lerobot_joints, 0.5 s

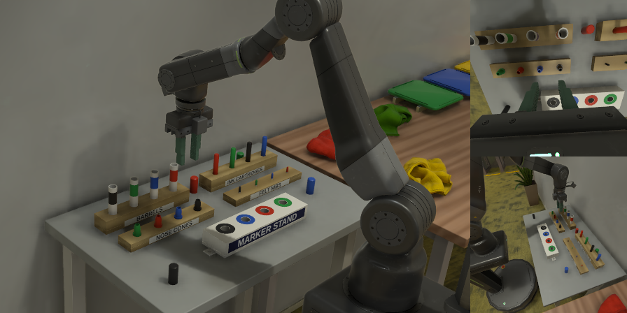R joints -12 41 76 0 63 12, 604 53 177, -1 0 -100, 0 -100 0, 34. Torso joints 492. Base. Camera -517 1135 960, 60 -67 -44, -72 -69 8
{"j1.pos": -12.4, "j2.pos": 41.0, "j3.pos": 76.0, "j4.pos": 0.0, "j5.pos": 63.2, "j6.pos": 12.5, "grip.pos": 31, "t1.pos": 492.0, "forward.pos": 0.0, "left.pos": 0.0, "turn_left.pos": 0.0}

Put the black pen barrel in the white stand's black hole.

{"j1.pos": -20.6, "j2.pos": 51.6, "j3.pos": 60.8, "j4.pos": 0.2, "j5.pos": 67.6, "j6.pos": 20.6, "grip.pos": 31, "t1.pos": 492.0, "forward.pos": -0.1, "left.pos": 0.3, "turn_left.pos": 0.0}
